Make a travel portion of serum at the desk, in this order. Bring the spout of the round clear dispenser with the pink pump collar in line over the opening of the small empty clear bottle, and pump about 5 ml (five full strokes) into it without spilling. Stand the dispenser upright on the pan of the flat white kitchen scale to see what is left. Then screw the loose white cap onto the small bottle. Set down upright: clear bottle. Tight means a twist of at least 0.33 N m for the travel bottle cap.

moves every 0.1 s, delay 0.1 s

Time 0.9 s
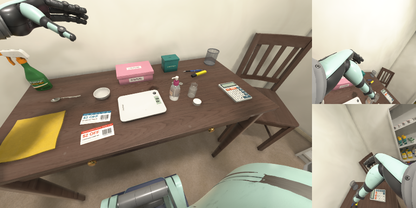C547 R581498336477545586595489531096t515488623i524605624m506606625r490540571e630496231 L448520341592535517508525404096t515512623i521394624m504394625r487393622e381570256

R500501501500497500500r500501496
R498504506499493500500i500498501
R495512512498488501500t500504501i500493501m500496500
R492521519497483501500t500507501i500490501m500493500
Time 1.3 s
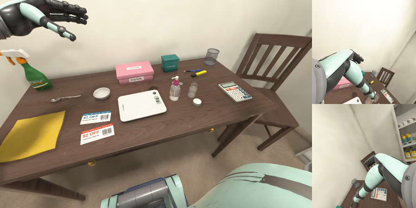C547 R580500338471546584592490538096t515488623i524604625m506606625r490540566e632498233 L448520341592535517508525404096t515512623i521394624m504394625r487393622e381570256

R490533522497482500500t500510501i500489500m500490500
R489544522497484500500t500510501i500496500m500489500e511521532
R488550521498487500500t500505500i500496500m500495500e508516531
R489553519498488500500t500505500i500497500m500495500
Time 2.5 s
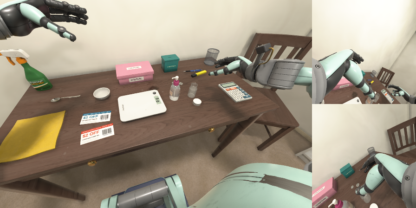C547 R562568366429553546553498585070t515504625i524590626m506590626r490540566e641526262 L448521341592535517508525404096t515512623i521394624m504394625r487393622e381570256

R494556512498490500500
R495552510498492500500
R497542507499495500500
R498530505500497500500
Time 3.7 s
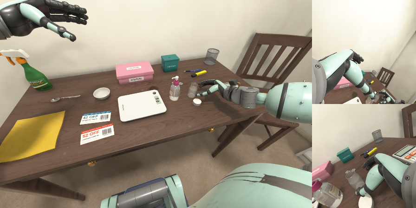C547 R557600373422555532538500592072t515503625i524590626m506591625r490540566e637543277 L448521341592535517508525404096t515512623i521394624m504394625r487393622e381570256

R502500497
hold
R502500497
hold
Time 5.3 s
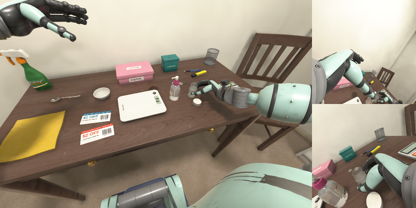C547 R551601374422555532538500592040t515518625i524572626m506572625r490540566e635547281 L448521341592535517508525404096t515512623i521394624m504394625r487393622e381570256

Rt500500499i500498500m500499500
Rt500509498i499496498m500498498r500500499
Rt501518496i499493498m500495497r500500497
Rt502524494i499490497m500491496
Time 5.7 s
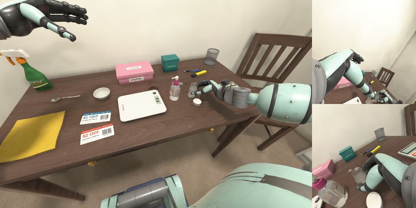C547 R551601374422555532538500592036t515518624i524570626m506569625r490540565e635547281 L448521341592535517508525404096t515512623i521394624m504394625r487393622e381570256

Rt502522495r500500497
Rt502523495i498487497m500489497r500500497
hold
Rr500500497
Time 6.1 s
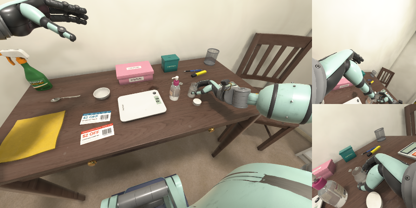C547 R551601374422555532538500592034t515520624i524569626m506568625r490540561e635547281 L448521341592535517508525404096t515512623i521394624m504394625r487393622e381570256

R500495498
R500489496r500501497
R499480489501497500500
R498474480501495500500
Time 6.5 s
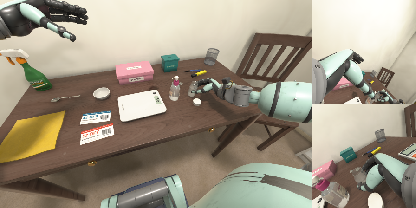C547 R551598373422555531538500593034t515520624i524569626m507568625r490541558e636546280 L448521341592535517508525404096t515512623i521394624m504394625r487393622e381570256

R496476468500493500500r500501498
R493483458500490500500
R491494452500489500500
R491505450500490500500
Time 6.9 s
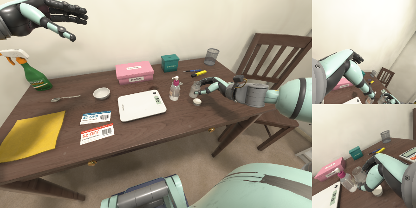C547 R548589358419555522526500597034t515520624i524569626m507568625r490542556e639537273 L448521341592535517508525404096t515512623i521394624m504394625r487393622e381570256

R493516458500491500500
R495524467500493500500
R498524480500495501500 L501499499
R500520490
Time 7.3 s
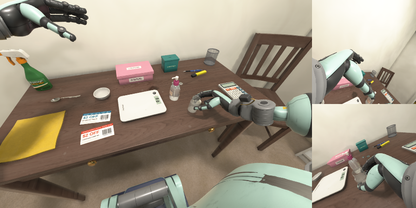C547 R545596342417555512514500599026t516525624i523566625m506565624r490542556e641534266 L448521341592535517508525404096t515512623i521394624m504394625r487393622e381570256

R501515495t500512496i499492498m499493498r500501500
R502509497t500505499
R502505499t499494502i501504501m500504501r500500502
Rt499477505i501517503m501519504r500498506
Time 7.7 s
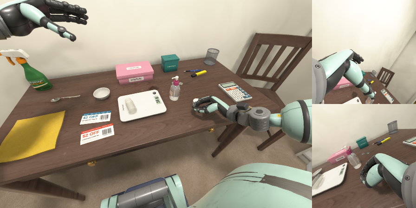C547 R545602340417555511513500599000t517544619i522555622m505555621r490543556e640536268 L448521341592535517508525404096t515512623i521394624m504394625r487393622e381570256

Rt498467505i501523503m501524504r500498506
Rt499472503i501523502m500522502r500499506
R502500498i501515500m500514500r500499505
Rt500494500m500507500
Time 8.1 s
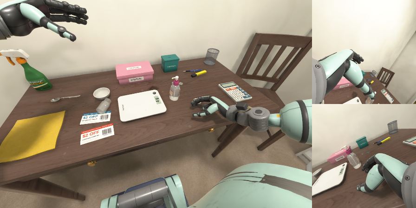C547 R545602340417555511513500599053t515512625i524580626m506581625r490541563e640537268 L448521341592535517508525404096t515512623i521394624m504394625r487393622e381570256

hold
Rr500500501
hold
hold
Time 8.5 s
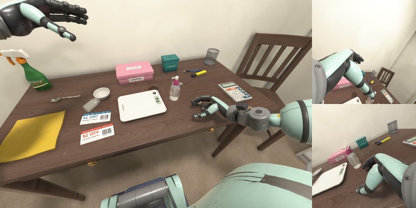C547 R545602340417555511513500599061t515508625i524585625m506585625r490540566e640537268 L448521341592535517508525404096t515512623i521394624m504394625r487393622e381570256

hold
hold
hold
hold
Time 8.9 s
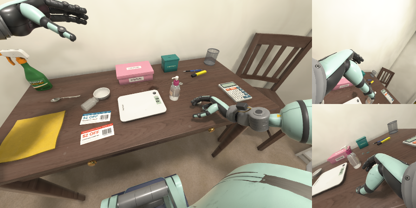C547 R545602340417555511513500599061t515508625i524585625m506585625r490540566e640537268 L448521341592535517508525404096t515512623i521394624m504394625r487393622e381570256

hold
hold
hold
hold
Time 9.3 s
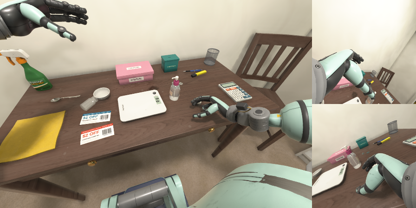C547 R545602340417555511513500599061t515508625i524585625m506585625r490540566e640537268 L448521341592535517508525404096t515512623i521394624m504394625r487393622e381570256

hold
hold
Li501500500r500508501
Li502500500m501500500r500538496
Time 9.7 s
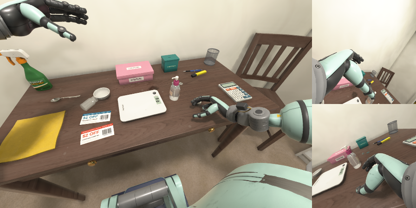C547 R545602340417555511513500599061t515508625i524585625m506585625r490540566e640537268 L448521341592535517508525404096t515512623i521394624m504394625r487393622e381570256

Lm502500500r502563471
Li502500500r502554450
Lr503528454
Lr501505472
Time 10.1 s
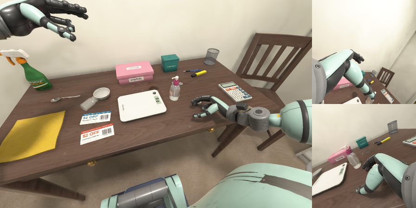C547 R545602340417555511513500599061t515508625i524585625m506585625r490540566e640537268 L448521341592535517508525404096t515512623i524395624m506394625r489459584e381570256

Lr500500491
Lr500499495
R501497500500501500500 L499501499499499502500
R500490502499504499500 L498506499497497504500
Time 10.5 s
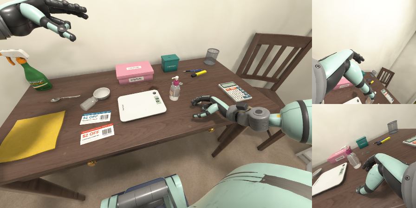C547 R545602341417554511513500599061t515508625i524585625m506585625r490540566e640537268 L448521341592535517508525404096t515512623i524395624m506394625r490460567e381570256

R500481505499506497500 L496512500494494508500t500497501i500506501m500503500
R498473507499508495500 L493518501491492511500t500493501i500510501m500507500
R496468509498510495500 L491522502489491513500t500490501i500512501m500510500
R493465513497512494500 L490526502487489516500t500489501i500511500m500511500
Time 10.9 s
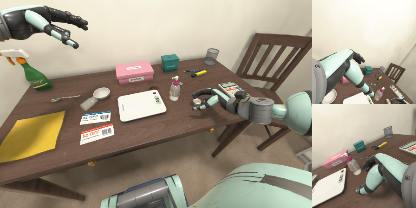C547 R544592345421559519524501597061t515508625i524585625m506585625r490540566e640534268 L445528342585549521515516402092t515507624i524403626m506399625r490459566e378566254

R490464517497514493500 L490529503485487519500t500490500i500504500m500511500
R487466519496516493500 L490530505485486519500t500496500i500504500m500505500
R484469522496516493500 L489531505485486519500t500496500m500504500
R481473524496515493500 L489532505484487519500t500497500
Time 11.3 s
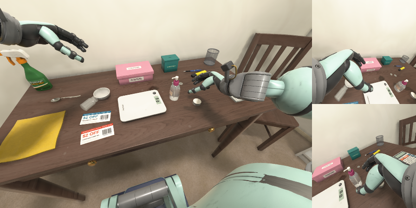C547 R539576353434567532545502589061t515508625i524585625m506585625r490540566e637540278 L439543344563574522533500406072t515497624i524411626m506410625r490459566e376558256

R480477525497515493500 L490532505484487519500t500489500i499505500m500505500r500500498
R480483524498513494500 L490532505485487520500t500499500i500500499m500501500r500501500
R481490522498510496500 L490532505485486520500i500499500r500500501
R484495518499507497500 L491531505485486519500
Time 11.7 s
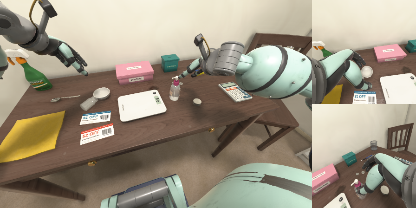C547 R531568364448575541562501578061t515508625i524585625m506585625r490540566e620554303 L433558346535593511553490416063t515492625i523414625m506413625r490460565e380552263

R489497513500505498500e473505523 L491532506484487519500e522487525
R494499507500503499500 L491534506484487519500e522478524
L490533506485487519500e524473524
Re493505504 L490533506485487519500e530475526
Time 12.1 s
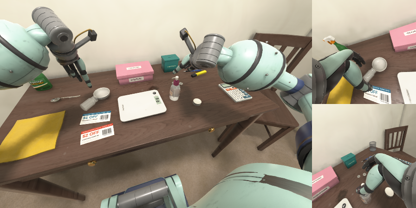C547 R526568369453577543567500574061t515508625i524585625m506585625r490540566e610556312 L427574349507599491573488432068t515495625i524412626m506412625r490459566e388545273

Re494504503 L490533506486487519500e537481527
L490532506487488517500e540488526
Re496501503 L489532506489490514500e539497525
L491526504493494510500e531502517
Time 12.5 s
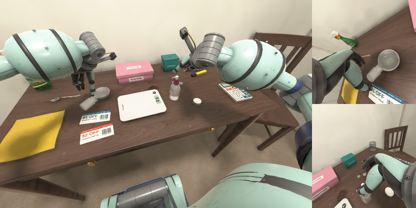C547 R526567369453577543567500574061t515508625i524585625m506585625r490540566e609556312 L421588351485594468586496450068t515495625i524412626m506412625r490459566e401534283

R500497499 L494517501497497505500e521502511
L496511499e513506507
L498503499e509507506
Le508506505
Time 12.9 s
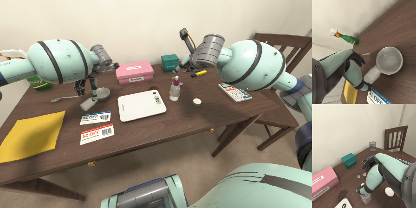C547 R526568369452577543567500574061t515508625i524585625m506585625r490540566e609556312 L418596353481591462589500454068t515495625i524412626m506412625r490459566e408535287

L501500498
hold
hold
hold
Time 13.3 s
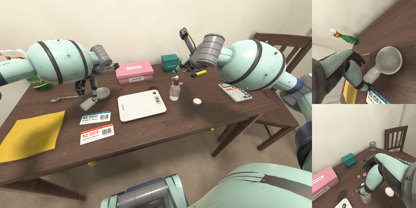C547 R526567369452577543567500574061t515508625i524585625m506585625r490540566e609556312 L418596353481591463589500454068t515495625i524412626m506412625r490459566e407534287

hold
L500499497
L500499496
L501498497
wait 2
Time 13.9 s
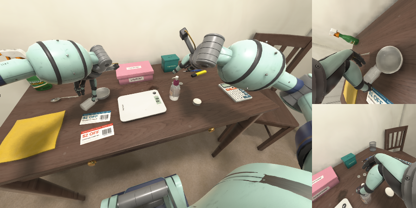C547 R526567369452577543567500574061t515508625i524585625m506585625r490540566e609556312 L418596352481591463589500454068t515495625i524412626m506412625r490459566e407534287

hold
L498504497t500498500i500502500m500502500
L496510496t500496500r500500499
L495515496t500499500i500500499m500501500
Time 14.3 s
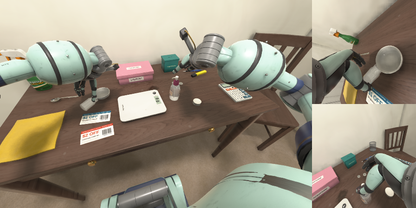C547 R526567369452577543567500574061t515508625i524585625m506585625r490540566e609556312 L418597352481591463589500454066t515494625i524413626m506413625r490459566e407535287

L495518497t500498500i500503500m500502500
L497516497i500501500m500501500
L500512497t500494500i500503501m500503500r500500499
L501507498t500499500i500501500m500501500r500500501
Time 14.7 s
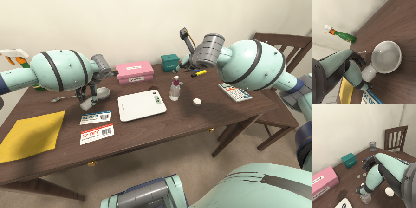C547 R526567369452577543567500574061t515508625i524585625m506585625r490540566e610556312 L416604351481591463589500454062t515492625i524415625m506414625r490459566e406539286

L501503499t500497500i500505500m500504500r500500501
Lt500496500i500507500m500507500
Lt500492500i500510500m500510500
Lt500490500i500511500m500511500
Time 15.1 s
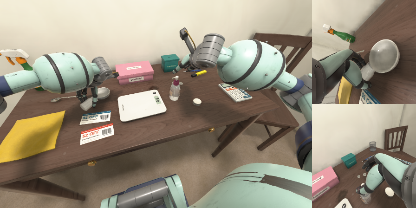C547 R526567369452577543567500574061t515508625i524585625m506585625r490540566e609556312 L416606351481591463589500454052t515487625i524421626m506420625r490459566e406540287

Lt500489500i500511500m501511500
Lt500490500i500511500m501511500
L500499498t500498499i500502499m500501499
Lt501490498i499504499m499503498r500500498
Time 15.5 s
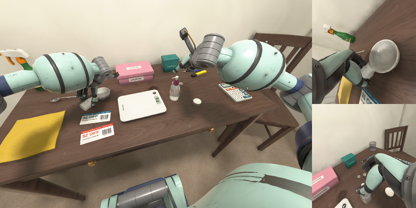C547 R526567369452577543567500574061t515508625i524585625m506585625r490540566e609556312 L416606351481591463589500454036t515481625i524431626m507430626r490459566e406540287

Lt502482496i499506498m499506497r500500497
Lt502480495i499508498m500508497
Lt501480495i499511497m500510497r500500497
Lm500511497r500500497
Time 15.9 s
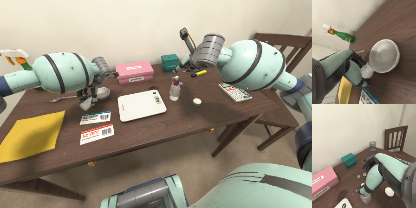C547 R526567369452577543567500574061t515508625i524585625m506585625r490540566e609556312 L416606351481591463589500454035t516479624i524430626m506429625r490459563e406540286

L499498496
L498495494r500500497
L497489492
L496483490
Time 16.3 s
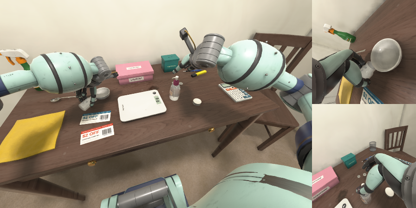C547 R526567369452577543567500574061t515508625i524585625m506585625r490540566e609556312 L415605350481591463589500454034t515479624i524430625m506429625r490459560e405540286

L499477492500501499500r500499497e499489499
L505472495501503497500e501480499
L516472499503507492500e500479498
L527475501505511487500r500499499e498485497
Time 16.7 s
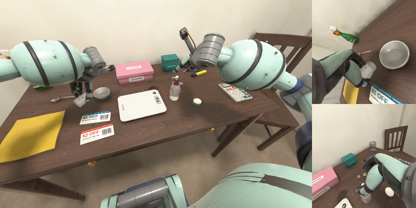C547 R526567369452577543567500574061t515508625i524585625m506585625r490540566e609556312 L416594348483592465587498450034t515479624i524430625m506429625r490458557e401532283

L536479504507514484500
L541486505507516483500
L545490506507515483500
L547495507506513484500
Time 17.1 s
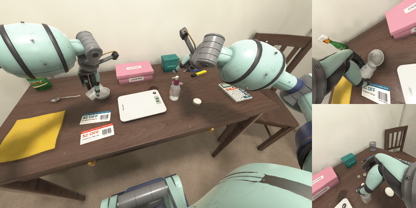C547 R526567369452577543567500574061t515508625i524585625m506585625r490540566e609556312 L434587351499597477571485431034t515479624i524430625m506429625r490458556e398527280

L548499507506513486500
L549500508506512486500
L549500508506512486500
L549501508506512486500
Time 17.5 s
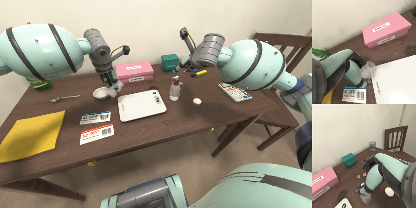C547 R526567369452577543567500574061t515508625i524585625m506585625r490540566e609556312 L456586356517597485552478417034t515479624i524430625m506429625r490458556e400531282

L548501507506512486500
L549501508506512486500
L547503508506512486500t502481496r500499500e517519509
L545505507507513485500e516521508
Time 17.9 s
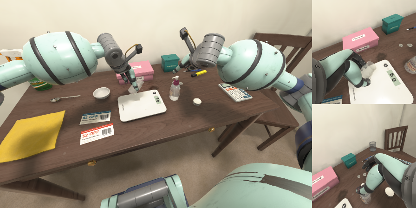C547 R526567369452577543567500574061t515508625i524585625m506585625r490540566e609556312 L478587361534593488530478407034t515479624i524430625m506429625r490458556e406538286

L542509507507514484500
L538513506507514483500
L534514505507512485500
L529513505505509490500
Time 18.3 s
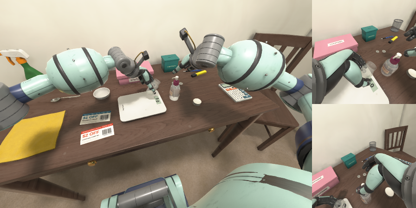C547 R526568369452577543567500574061t515508625i524585625m506585625r490540566e609556312 L497591365553584488505483402034t516479624i524431625m506430625r490457556e411549288

L522510503503505494500
L515506501
L507503499
L502501498
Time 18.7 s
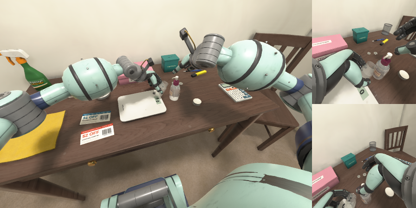C547 R526568369452577543567500574061t515508625i524585625m506585625r490540566e609556312 L506595367558580488497487401034t516479624i524431625m506430625r490457556e416556290

hold
L501499498
hold
hold
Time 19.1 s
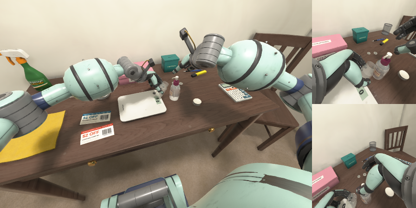C547 R526568369452577543567500574061t515508625i524585625m506585625r490540566e609556312 L506595367558580488498487401034t516479624i524431625m506430625r490457556e416556290

Ri500501500
Rt516507501i500510499m500504501r500500501
Rt543531493i501528494m500517501r500499516
Rt554555477i502542485m499540496r497525547
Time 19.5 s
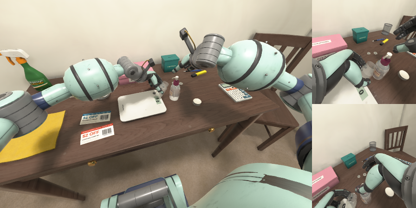C547 R526568369452577543567500574062t524512625i524591625m506587626r490540567e609556312 L506595367558580488498487401034t516479624i524431625m506430625r490457556e417556290

Rt537571460i502543477m498554484r493577547
Rt500569455i501527482m498544480r493598518
Rt486545469r496577488
Rt484522485i500507493m500510491r499533482
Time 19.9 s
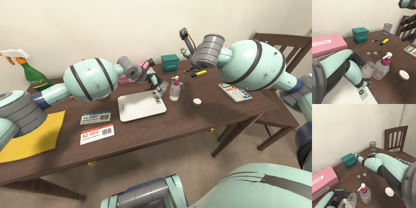C547 R526568369452577543567500574034t569592582i526637603m505644611r483623615e609556312 L506595367558580488498487401034t516479624i524431625m506430625r490457556e417556290

Rt493502500i497494506m500499502r500509492
Rt497486510i491464523m499461519r501481512
Rt491471514i491429528m500412506r504431514
Rt479460509i495420515m502405469r506405481
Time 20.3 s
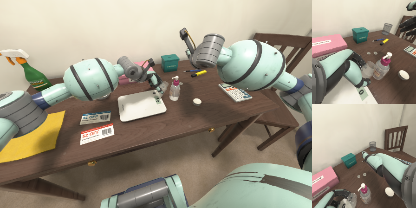C547 R526568369452577543567500574012t556595582i520619617m504625622r483629611e609556312 L506595367558580488498487401034t516479624i524431625m506430625r490457556e416556290

Rt468455499i499447503m502438449r506425453
Rt476469494r503468454
Rt485482493i500491498
Rt495495496r501499493
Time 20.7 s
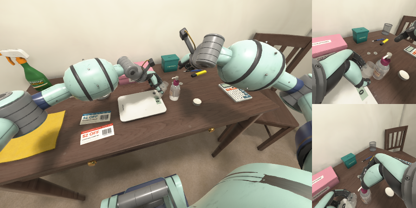C547 R526568369452577543567500574000t526548585i517553626m506544576r490540572e609556312 L506595367558580488498487401034t516479624i524431625m506430625r490457556e416556290

Rt498497497r500500495
R500502498t498499499i500498499 L503496496500499500500
R500505498t498499499 L505493495500498500500
R499509498i500499500 L508491493500496500500
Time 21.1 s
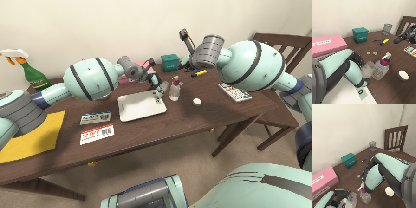C547 R526568369452577543567500574000t522544581i517548624m506543575r490540566e610556312 L507594366559580489499487401034t516479624i524431625m506430625r490457556e417556290

R498511497 L511489492500495500500e508494504
R498509497 L510490495
R499506498 L508492497500499500500
L505495498
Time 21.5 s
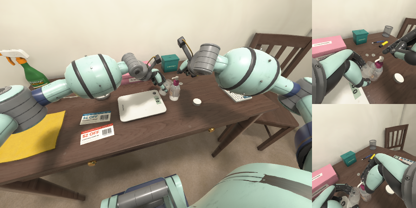C547 R526573369452577543567500574000t521544580i517548625m506543575r490540566e609558312 L511591365559580492504487401034t516479624i524431625m506430625r490457556e418553291

R500500499 L503496499
hold
L501499498
hold
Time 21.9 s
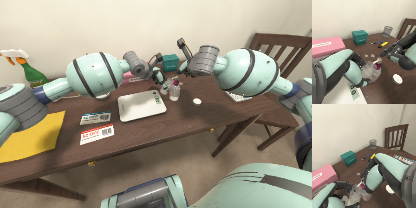C547 R525574369452577543567500574000t521544580i517548625m506543575r490540566e609559311 L512590365559580492504487401034t516479624i524431625m506430625r490457556e419552291

hold
R500505498
R500512498
R500515498
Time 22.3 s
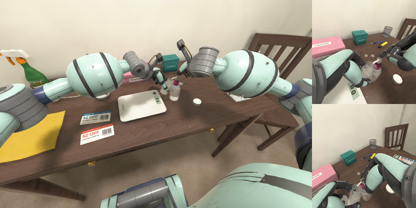C547 R525575369452577543567500574000t521544580i517548625m506543575r490540566e610559311 L512590365559580492504487401034t516479624i524431625m506430625r490457556e419552291

R500513498
R500511498
hold
Ri499503501
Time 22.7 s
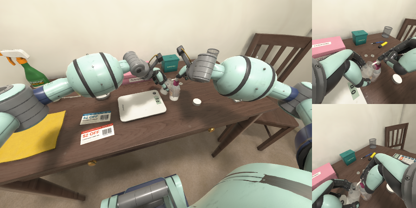C547 R526578369452576544568499574000t521544580i518546624m506543575r490540566e610561311 L512590365559580492504487401034t516479624i524431625m506430625r490457556e419552292

hold
R499508498i499504501
hold
Ri499505501
